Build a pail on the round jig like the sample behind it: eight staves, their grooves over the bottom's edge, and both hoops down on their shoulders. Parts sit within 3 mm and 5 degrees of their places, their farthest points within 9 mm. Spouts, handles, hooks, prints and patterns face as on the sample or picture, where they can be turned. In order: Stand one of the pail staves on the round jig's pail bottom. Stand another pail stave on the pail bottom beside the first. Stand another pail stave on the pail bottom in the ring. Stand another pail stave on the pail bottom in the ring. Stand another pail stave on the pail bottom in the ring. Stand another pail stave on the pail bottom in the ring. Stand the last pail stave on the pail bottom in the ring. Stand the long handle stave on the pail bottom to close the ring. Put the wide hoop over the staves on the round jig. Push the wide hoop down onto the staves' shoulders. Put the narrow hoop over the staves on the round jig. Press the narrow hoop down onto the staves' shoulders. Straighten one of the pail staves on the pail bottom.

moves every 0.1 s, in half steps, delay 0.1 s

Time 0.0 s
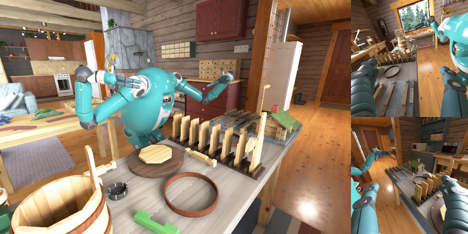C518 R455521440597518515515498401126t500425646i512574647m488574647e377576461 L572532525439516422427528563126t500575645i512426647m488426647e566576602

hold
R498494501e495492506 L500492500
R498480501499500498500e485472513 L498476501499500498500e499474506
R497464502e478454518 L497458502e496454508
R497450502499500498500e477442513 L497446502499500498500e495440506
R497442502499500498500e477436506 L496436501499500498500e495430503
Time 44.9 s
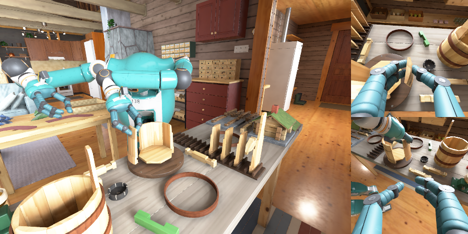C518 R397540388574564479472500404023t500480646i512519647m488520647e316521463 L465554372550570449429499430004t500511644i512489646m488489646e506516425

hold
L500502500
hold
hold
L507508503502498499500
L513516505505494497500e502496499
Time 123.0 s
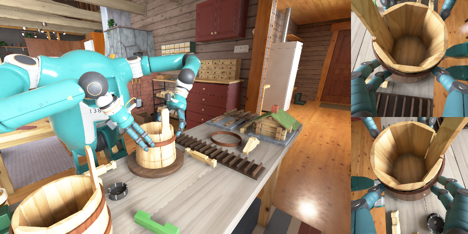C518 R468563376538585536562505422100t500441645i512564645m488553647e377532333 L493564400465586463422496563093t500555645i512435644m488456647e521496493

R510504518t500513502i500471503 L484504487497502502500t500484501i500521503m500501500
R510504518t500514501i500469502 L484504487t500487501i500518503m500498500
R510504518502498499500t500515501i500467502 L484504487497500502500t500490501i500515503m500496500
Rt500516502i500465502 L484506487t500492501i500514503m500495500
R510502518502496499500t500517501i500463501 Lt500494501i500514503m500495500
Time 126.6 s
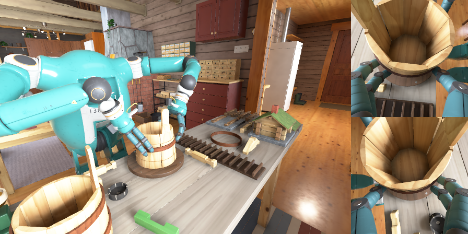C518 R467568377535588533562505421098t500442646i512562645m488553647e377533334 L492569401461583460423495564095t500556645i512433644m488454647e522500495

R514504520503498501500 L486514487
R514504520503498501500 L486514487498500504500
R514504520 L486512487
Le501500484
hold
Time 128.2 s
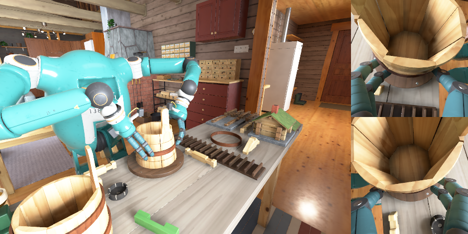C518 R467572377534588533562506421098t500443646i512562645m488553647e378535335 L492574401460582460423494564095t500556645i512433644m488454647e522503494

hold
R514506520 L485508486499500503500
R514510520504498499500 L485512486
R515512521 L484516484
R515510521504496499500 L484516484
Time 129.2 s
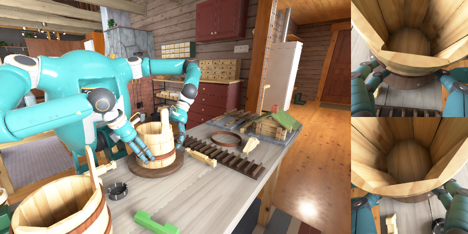C518 R467576377532589533562507422098t500443646i512562645m488553647e378537335 L492577401459582460423493564098t500558644i512433644m488451647e522505493

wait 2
R516502523 L481506484
R516506523 L481510484
R516506523 L481512484498500504500
R517506525 L481512484
R517506525504498499500 L481512484
R517508525 L480512482
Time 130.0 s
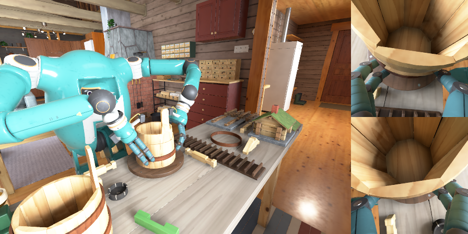C518 R467577377532589533562507422098t500442646i512562645m488553647e378537336 L492579401458582460423492564099t500558644i512433644m488451647e522506493

hold
hold
hold
Lt500487501i500518504
R514506524 L485504486t500486501i500519504m500503500
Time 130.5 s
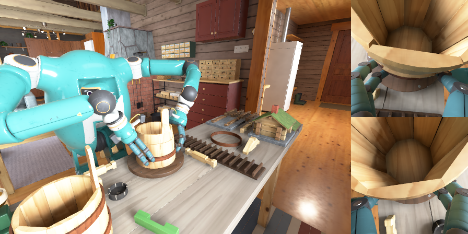C518 R467577377532589533562507422098t500442646i512562645m488553647e378537336 L492580400459582460423492564102t500560644i512431643m488450647e522506493

R510504518 L492502491t500485502
R504504509 L499502496t500484502i500520505m500504501
R499502503504498499500 L506500501501500502500t500483502i500521505m500505501
R497500499 L511500505t500482501i500521504
R497498499503498498500 L515500507502500499500t500481501m500504500
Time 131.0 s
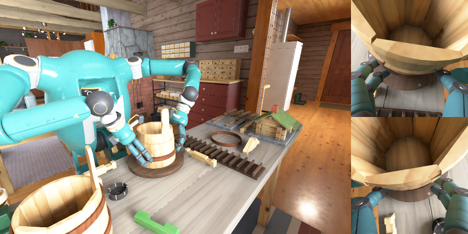C518 R466577375533588534562507422086t500450647i512553647m488553647e376538335 L493580401458582460423492564097t500558645i512435645m488453647e522507494

R497496502t500517499i500462495m500502500 L513498508
R495496503t500510499i500469495e491492497 L513496508m500502500
R493494505t500504500i500475496 L513496508t500494500i500508501m500501500
R493492505t500494501i500485498m500504500 L511494509t500502500i500498500m500499500
R493492505502494499500t500483501i500493500 L508494509500502500500t500507500i500491499
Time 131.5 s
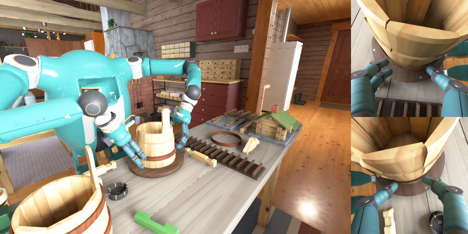C518 R464576372534588534561507421060t500466646i512533647m488554647e373536334 L497579404459582460423492564074t500544646i512450647m488456647e522506496

R492492503t500479499i500499500 L506494508t500511500i500489499m500490500
R494492502t500483499i500504501 L507496507500500500500i500496500m500488500
R496496501i500509501 Lt500506500
Rt500495499i500513500 Lt500504499i500502500m500494499
Ri500518499 L500500500
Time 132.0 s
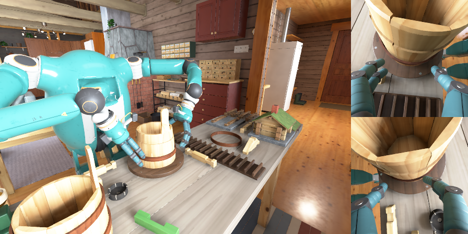C518 R463574373533587535563507423087t500443646i512538648m488558647e372535333 L498577405459582460424492564096t500556646i512441647m488444647e521505498

Ri500517499
Ri500512499
Lt500501500
Rt500504500i500500499 Lt500497500i500502500m500502500
R497488495t500507500i500496500m500496500 L508492504502496499500t500488500i500510500m500510500
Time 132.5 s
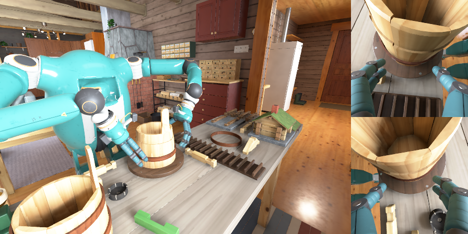C518 R463574373533587536563507423098t500442645i512556647m488558647e371535333 L498577405459582460424492564098t500558645i512442647m488442647e521505498

R492470491502500499500t500506500 L520480511504488499500i500512500m500512500
R487440485i500496500 L535462519510478500500t500491500i500512500m500512500
R481418479502502496500m500496500 L548448527514470500500i500512500m500512500
R477402474t500497500i500499500m500500499 L558442531514466500500t500497500i500512500m500512500
R475400474502500496500t500508500i500492500m500492500 L559446532516464501500t500496500i500512500m500512500e489452530
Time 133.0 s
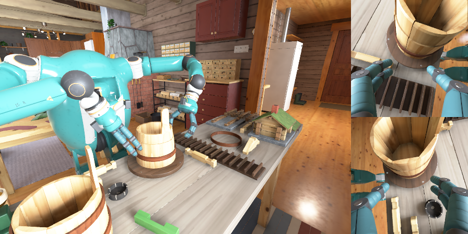C518 R459560368536586536563507422087t500448645i512551647m488553647e369530331 L507568410466585460413488549070t500546645i512459647m488458647e520499503

R480420478502500496500t500499500i500499500m500500499 L560454531517464500500t500493500i500512500m500512500e490460524
R487448485t500511500i500492500m500491500 L560460531517464500500t500489500i500512500m500512500e490470521
R495474493t500497500i500503500m500501500 L558474531517466500500t500488500i500512500m500512500
R499484496 L560482531516466499500t500488500i500505500m500505500
R498494497500500500500t500495500 L560492531516464499500t500488500i500505500m500505500
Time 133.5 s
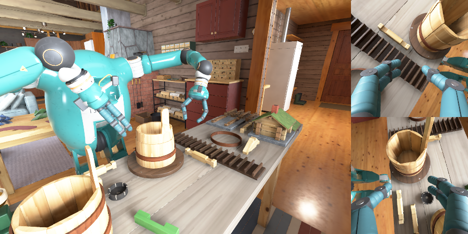C518 R456544364537585537563506422078t500452646i512547647m488548647e365521328 L522557419478590463403483516040t500533645i512476647m488476647e518489510

R499498498 L559498529514464500500t500494500i500501500m500501500
L561500528514466500500t500492498i500510498m500509498
L560500531516466499500t500496500i500503500m500503500
R500500500 L560498531516464499500t500491498i500506498m500506498
L560498531516464499500t500502501i500498501m500499501
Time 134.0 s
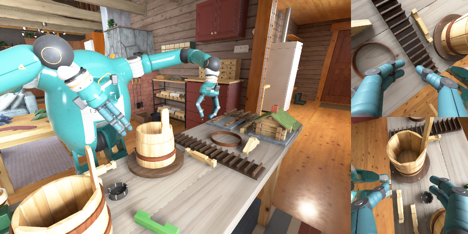C518 R455544364537585537563506422084t500449646i512550647m488550647e365520328 L539556428489595471403483481022t500521645i512482646m488482646e517488512

L559502529516464499500t500501501m500498501
L559504529516466499500
L561508528516464499500e503496483
L561514528516464499500
L559526529516466499500
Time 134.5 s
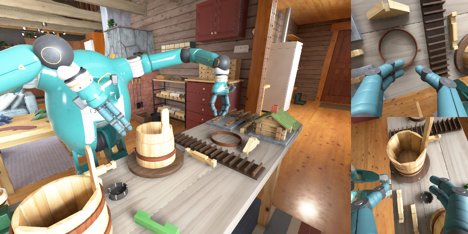C518 R455544364537585537563506422084t500449646i512550647m488550647e365520328 L555557437497598482416488448023t500521645i512481647m488481647e518487509

L559536529514464500500
L559550529514464500500
L559560529516466499500
L548552523513472498500
L533536516509482499500
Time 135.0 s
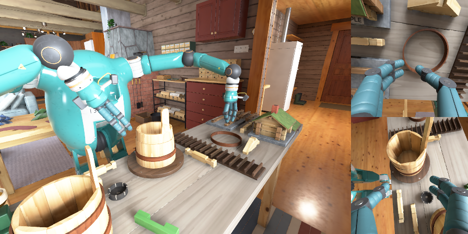C518 R455543364537585537563506422084t500449646i512550647m488550647e365520328 L571569446500600496437497423023t500521645i512481647m488481647e520493500

L518520509504490499500
L509512506503494501500
L504506502
L503502501
hold
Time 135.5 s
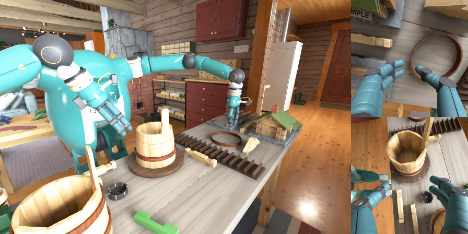C518 R455543364537585537563506422084t500449646i512550647m488550647e365520328 L574574448500600499443499418023t500521645i512481647m488481647e521497496

hold
L498514497501498497500
L498528494
L497542495
L498548497t500496500i500505500m500505500
L499542498t500495500
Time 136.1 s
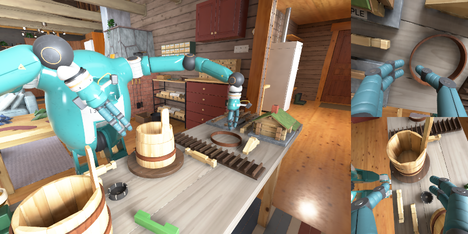C518 R455544364537585537563506422084t500449646i512550647m488550647e365520328 L574579447501600500444500417023t500521645i512481647m488481647e521499495

L500530500t500495500i500506500m500505500
Lt500495500i500506500m500506500
L500504500t500495500i500506500m500505500
L500500500t500495500i500506500m500506500
Lt500495500i500506500m500506500
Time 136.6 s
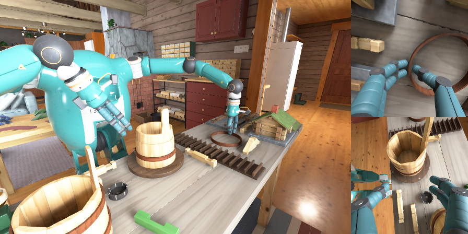C518 R455543364537585537563506422084t500449646i512550647m488550647e365520328 L574585447501600500444500417008t500514645i512489647m488488647e522502494

Lt500495500i500506500m500506500
Lt500495500
Lt500490495i500509496m500508496
Lt500479487i500517490m500517490
Lt500471480i500524485m500523486
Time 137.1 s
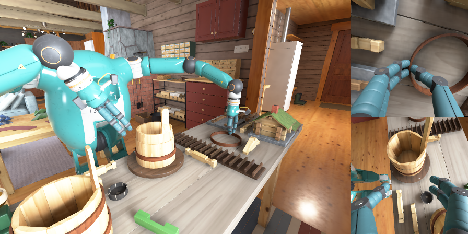C518 R455543364537585537563506422084t500449646i512550647m488550647e365520328 L574585447501600500444500417000t500509646i512494648m488493647e522502494

hold
L500496500t500472482i500523487m500523487
L500482500
L499462498
L490438492500502500500e497460509
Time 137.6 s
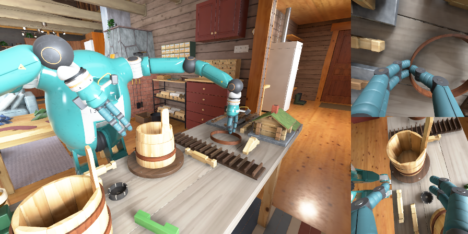C518 R455544364537585537563506422084t500449646i512550647m488550647e365520328 L574584447501600500444501417000t500508644i512495646m488494646e522502494

L478420486
L466410480500502500500
L461410476500504500500
L459412472
L456412472499502503500
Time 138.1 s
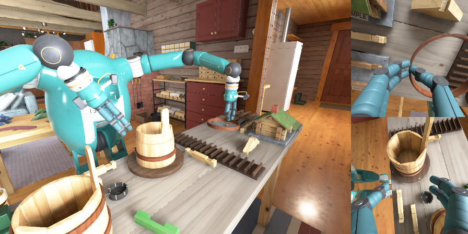C518 R455543364537585537563506422084t500449646i512550647m488550647e365520328 L568563442501600499442500419000t500508644i512495646m488494646e520490498

L456412472499504503500
L456412472
L456412472500504500500
L456412472
L452418470501502502500e490462485
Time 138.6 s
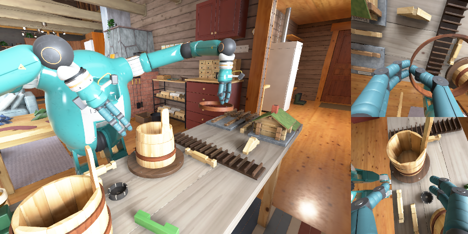C518 R455544364537585537563506422084t500449646i512550647m488550647e365520328 L556540434500600499439499420000t500508644i512495646m488494646e518481499

L448428468501504502500
L452454470
L465480478
L478498486
L487500492
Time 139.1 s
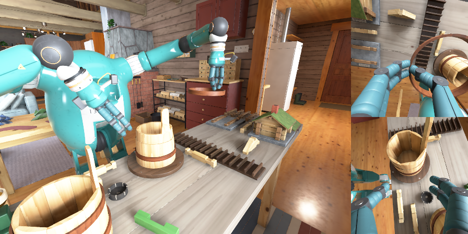C518 R455543364537585537563506422084t500449646i512550647m488550647e365521327 L544525426500600499438499422000t500508644i512495646m488494646e516474495

hold
hold
L499500498
hold
L500500500
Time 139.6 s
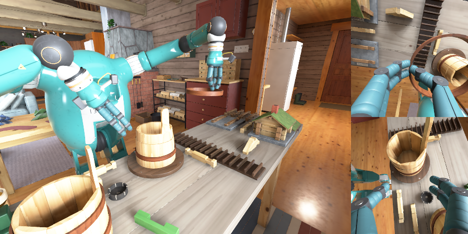C518 R455543364537585537563506422084t500449646i512550647m488550647e365521327 L542525425500600499438499422000t500508644i512495646m488494646e516474494

hold
L500500500
L491498494500502500500
L481498486
L465498473500504500500
L449498462500504500500
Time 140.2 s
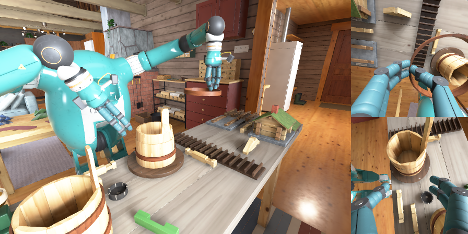C518 R455543364537585537563506422084t500449646i512550647m488550647e365521327 L539524423499600499437499423000t500508644i512495646m488494646e516474494

L437496451500504500500
L429496447500504500500
L425496445500506500500e492486454
L425496445500506500500e489484449
L427496444498506501500e488488448
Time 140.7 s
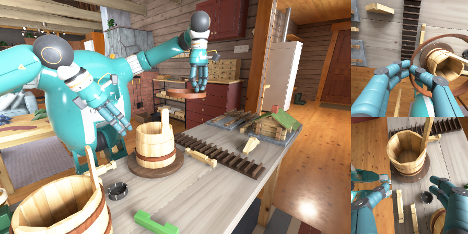C518 R455543364537585537563506422084t500449646i512550647m488550647e365521327 L522523409500600499433499426000t500508644i512495646m488494646e515472484

L427498444498506501500e487490446
L426506449
L427520458500504500500
L442542479
L458564502498502501500
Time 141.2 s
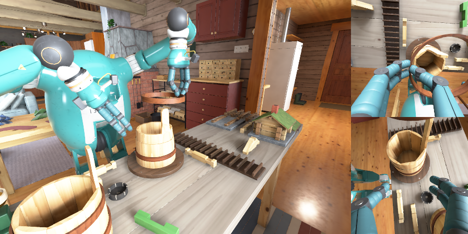C518 R455544364537585537563506422084t500449646i512550647m488550647e365520328 L502526395500600499430499429000t500508644i512495646m488494646e512469470

L471576518
R504500502 L478574520
R516508516 L486564515
R529516528 L492552510
R532520532 L496534505
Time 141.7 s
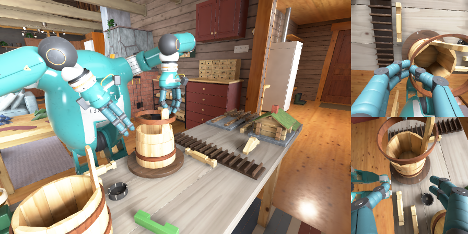C518 R458545366537585537563506422084t500449646i512550647m488550647e366521328 L496544399500600499430499429000t500508644i512495646m488494646e515476470

R529516528 L498516501e499500496
R519512521 L498508501
R511508512
R506502505
L500500500
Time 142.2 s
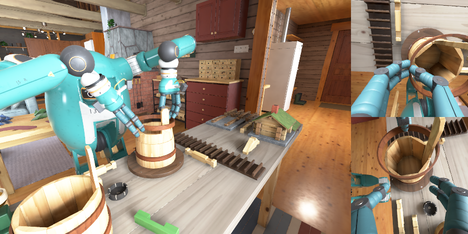C518 R463548372537585537563506422084t500449646i512550647m488550647e374523330 L496548399500600499430499429000t500508644i512495646m488494646e515477470

hold
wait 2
L498498501503500498500
L498498501505500494500
L497502502507502493500
L496508505505500494500
